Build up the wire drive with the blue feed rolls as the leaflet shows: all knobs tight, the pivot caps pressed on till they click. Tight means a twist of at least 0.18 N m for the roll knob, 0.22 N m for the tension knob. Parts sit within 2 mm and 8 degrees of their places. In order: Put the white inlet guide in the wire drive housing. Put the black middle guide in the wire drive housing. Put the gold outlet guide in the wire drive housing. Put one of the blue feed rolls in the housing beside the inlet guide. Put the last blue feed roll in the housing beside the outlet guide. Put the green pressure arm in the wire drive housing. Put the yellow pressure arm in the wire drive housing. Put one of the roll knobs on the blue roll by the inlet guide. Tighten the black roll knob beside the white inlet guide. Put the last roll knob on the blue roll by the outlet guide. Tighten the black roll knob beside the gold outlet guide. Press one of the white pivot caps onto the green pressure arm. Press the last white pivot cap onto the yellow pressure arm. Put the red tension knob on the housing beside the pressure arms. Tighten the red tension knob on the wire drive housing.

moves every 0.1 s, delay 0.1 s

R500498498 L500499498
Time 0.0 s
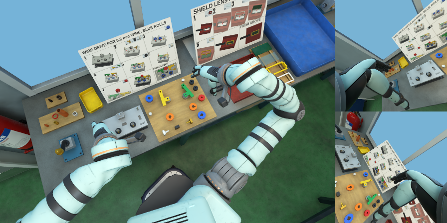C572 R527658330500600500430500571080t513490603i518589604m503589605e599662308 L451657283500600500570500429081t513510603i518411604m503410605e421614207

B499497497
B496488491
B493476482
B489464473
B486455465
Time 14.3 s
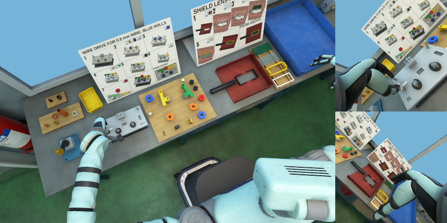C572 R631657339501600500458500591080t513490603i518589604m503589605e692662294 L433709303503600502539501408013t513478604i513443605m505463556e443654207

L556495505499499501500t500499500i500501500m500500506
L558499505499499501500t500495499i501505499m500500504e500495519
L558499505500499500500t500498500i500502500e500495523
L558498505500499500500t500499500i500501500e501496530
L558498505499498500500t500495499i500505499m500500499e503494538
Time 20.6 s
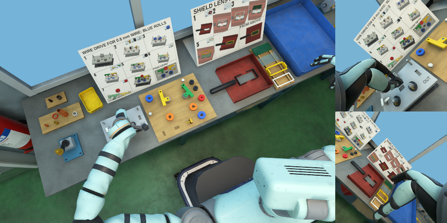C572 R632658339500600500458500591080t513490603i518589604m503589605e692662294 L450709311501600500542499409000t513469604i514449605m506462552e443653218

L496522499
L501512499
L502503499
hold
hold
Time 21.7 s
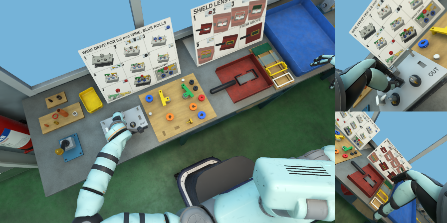C572 R631658339500600500458500591080t513490603i518589604m503589605e692662294 L446719311499600501543501410000t514469604i514449605m506462552e442657218

L500506499500499501500
L500506499
L500504499500500500500
hold
hold
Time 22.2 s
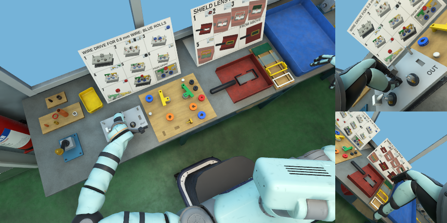C572 R631658339500600500458500591080t513490603i518589604m503589605e692662294 L446722311498600501544501410000t514469604i514450605m506462552e442658219

L500500499t501491497i501510497
Lt500497499i500503499
Lt500501500i500499500
Lt500501500i500499500
Lt500502500i500498500
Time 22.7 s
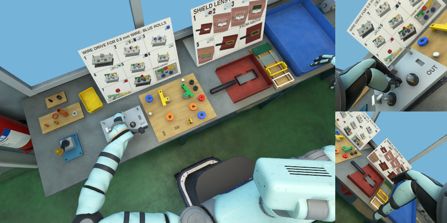C572 R632658339500600500458500591080t513490603i518589604m503589605e692662294 L446722311498600501544501410002t514470604i514449605m506462552e441658219

Li500498500
hold
Li501500500
L500496499i500501500
L500486499
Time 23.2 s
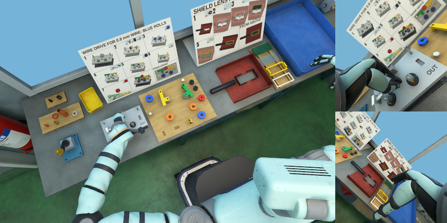C572 R631658339500600500458500591080t513490603i518589604m503589605e692662294 L446722311498600501544501410005t514472605i514446605m506462552e441658219

L502475499
L509466500i500501500
L518464501t500502500m500501504e504485502
L535476503i499500500m500500505
L550489504500501500500t499504500i499498500m500501507
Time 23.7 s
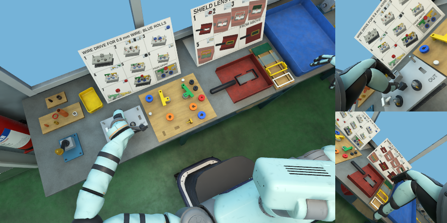C572 R631658339501600500458500591080t513490603i518589604m503589605e692662294 L450709311498600501544502410005t514472604i514448605m506462553e443653218

L557496505500501499500t499507500i499493500
L558499505m500499503
L558499505m500500502
L559498505499501499500t500502500
L559498504e518488544
